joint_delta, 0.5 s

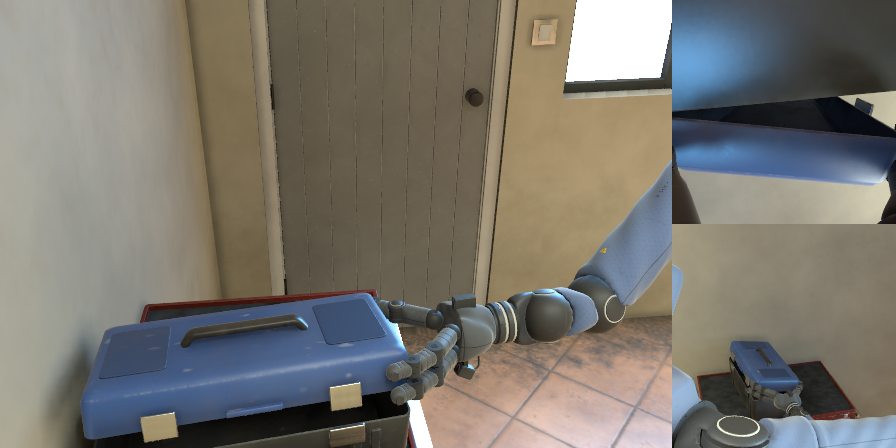R joints 75 36 -119 106 39 -14 -13, 827 91 165, 62 78 0, -77 62 16, 152, tips 0 -113 162, 15 116 162, -15 110 165. Torso joints 891. Camera 388 669 725, 58 -67 -46, -77 -64 -2

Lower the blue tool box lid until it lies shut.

R498490482488514509406500t500526514i500484510m500483509
